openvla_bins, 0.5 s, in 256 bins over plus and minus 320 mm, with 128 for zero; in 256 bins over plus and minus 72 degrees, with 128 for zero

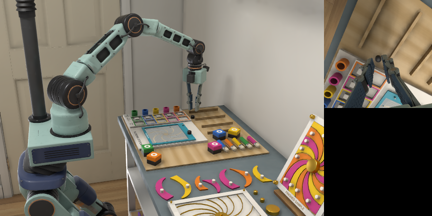R 149 -10 1862, 1 93 37, 87 18 -46, 22. Base. Camera 747, 0 -93 -37

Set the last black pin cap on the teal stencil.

128 139 133 128 128 128 41 128 128 128
